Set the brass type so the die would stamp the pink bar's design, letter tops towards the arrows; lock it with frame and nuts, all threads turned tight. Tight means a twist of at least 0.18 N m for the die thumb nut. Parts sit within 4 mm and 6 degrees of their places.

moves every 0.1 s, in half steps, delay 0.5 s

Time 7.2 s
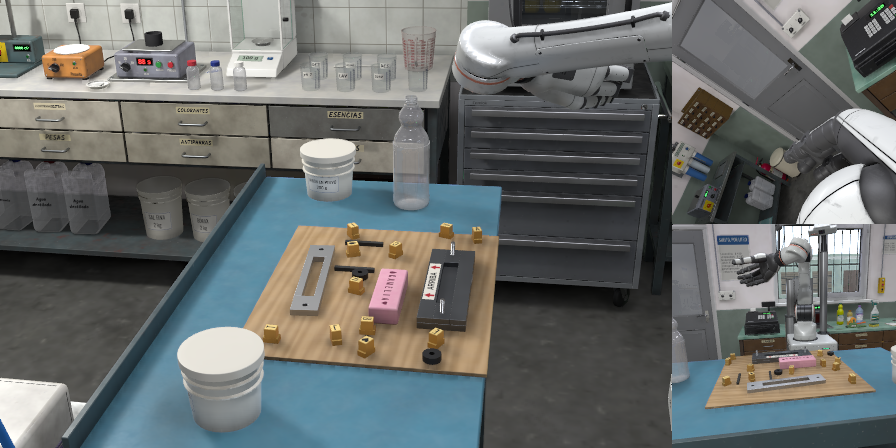C525 R593603629516516597596522481136t521485675i530648677m506649678r482650673l460647646e641576525

hold
Ri499500500m500497500
Ri497500500m500473498r500485502l500497502
Ri494500500m501438479r501441491l502469509
Ri493500499m502423446r502416458l509424494
Rm503445439r503430424l510414454
Rm502477457r501468434l507445436
Rr501494465l501486451
Rm500498491r501500492l500501482
Ri499501500m500500493r501500497l501502491
R498504499497500501500t500506501i500496500m500500495
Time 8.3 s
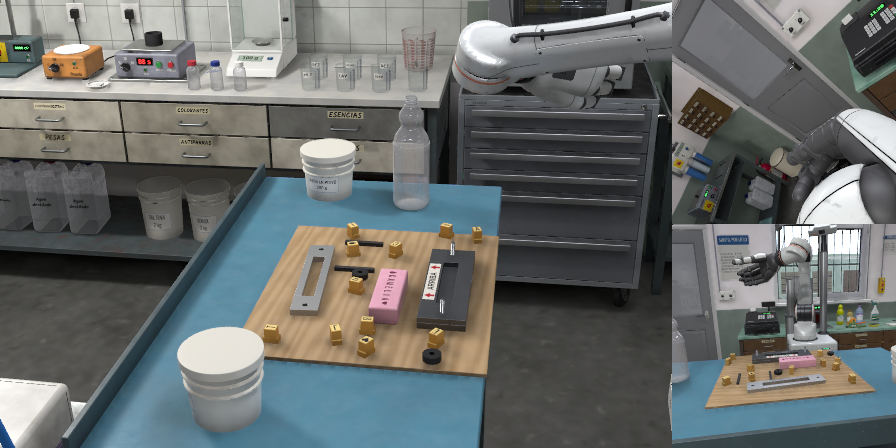C525 R593603629516516597596522481110t521484675i524647677m507585654r483589661l464609655e641576525

R494512500494500504500t500511501i500490500
R483524500488500508500t500513501i500488500l500500499
R473540498482498512500t500513500i500489500
R461554495474496517500t500512500i500488500
R450560491468496521500t500512500i500488500
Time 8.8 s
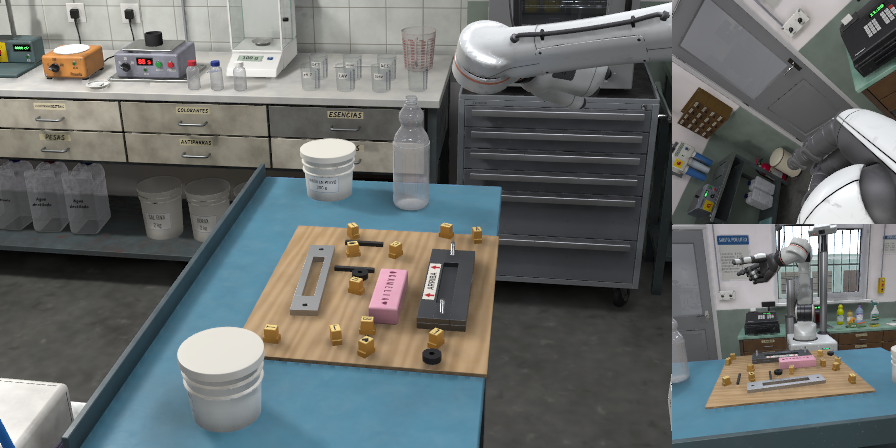C525 R593603629516516597596522480097t521484675i521644678m509562606r486557594l470555587e641576525

R443562486467496523500t500513500i500489500
R437562481469494524500t500512500i500488500
R432560475468494526500t500511500i500489500
R429556472467494528500t500510500i500495500
R425552468467492528500t500499500i500499500
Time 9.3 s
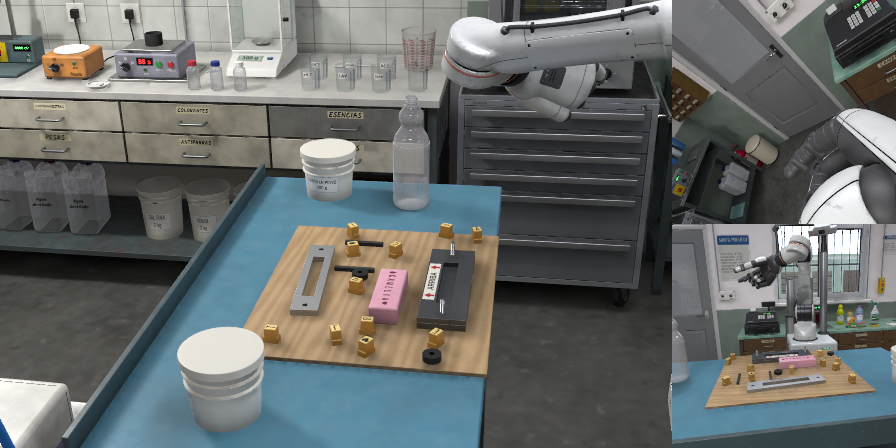C525 R585614628513534593593530477067t522505677i522624678m509562606r486557593l469556585e636577528

R420548463467492530500t500509499i501488498m500500498r500501498l501500498
R417542460468492530500t500501500i500498500m501500500r500500501l501500500
R413536459468492530500t500501500i499500500m500500501r500500501
R410530455468492530500t500500501i499505501m500500501l500500501
R407526452469492533500
